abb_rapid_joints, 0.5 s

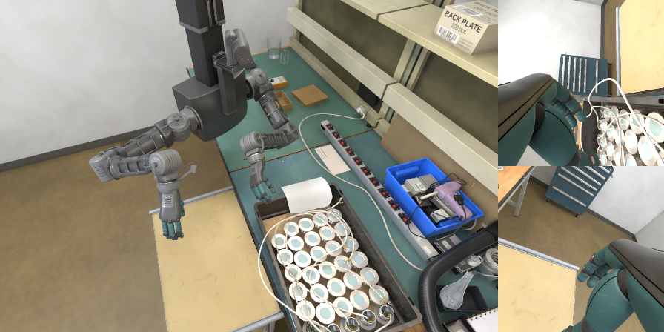R joints 73 94 -45 117 70 -98 60, 430 -518 1129, 0 0 -100, 73 -68 0, 66, tips 14 6 125, 21 87 126, 4 87 125, -12 88 122. L joints 56 -7 -59 99 8 -81 -10, 530 -187 1049, 72 14 -68, -33 93 -15, 44, tips 15 -17 125, 21 -76 126, 4 -77 126, -12 -77 122. Torso joints 280. Base. Camera 934 -647 1921, -49 44 -75, 70 71 -5
T_ROB_R: MoveAbsJ [72.9,93.9,-45.2,116.8,70.0,-97.6,59.5], vmax, fine, tool0;
T_ROB_R: g_MoveTo 65.9;
T_ROB_R: Set_thumb [14.5,6.3,124.7];
T_ROB_R: Set_index [21.0,86.9,125.6];
T_ROB_R: Set_middle [4.0,87.4,125.1];
T_ROB_R: Set_ring [-12.4,87.8,121.7];
T_ROB_L: MoveAbsJ [56.4,-6.9,-58.7,99.1,7.7,-80.9,-10.5], vmax, fine, tool0;
T_ROB_L: g_MoveTo 44.1;
T_ROB_L: Set_thumb [15.4,-17.4,124.6];
T_ROB_L: Set_index [21.0,-76.3,125.6];
T_ROB_L: Set_middle [4.1,-76.6,125.6];
T_ROB_L: Set_ring [-12.5,-77.0,121.7];
Set_torso [280.4];
Set_base [0.0,0.0,0.0];

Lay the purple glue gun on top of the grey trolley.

T_ROB_R: MoveAbsJ [72.9,94.2,-45.3,117.1,70.1,-97.4,59.6], vmax, fine, tool0;
T_ROB_R: g_MoveTo 66.1;
T_ROB_R: Set_thumb [14.6,6.0,124.7];
T_ROB_R: Set_index [21.0,87.2,125.7];
T_ROB_R: Set_middle [4.1,87.4,124.8];
T_ROB_R: Set_ring [-12.5,87.5,121.7];
T_ROB_L: MoveAbsJ [56.3,-6.9,-58.8,99.2,7.6,-81.0,-10.4], vmax, fine, tool0;
T_ROB_L: g_MoveTo 44.2;
T_ROB_L: Set_thumb [15.5,-17.1,124.6];
T_ROB_L: Set_index [20.9,-75.8,125.8];
T_ROB_L: Set_middle [4.1,-76.0,124.9];
T_ROB_L: Set_ring [-12.5,-76.8,121.7];
Set_base [42.0,88.8,17.9];
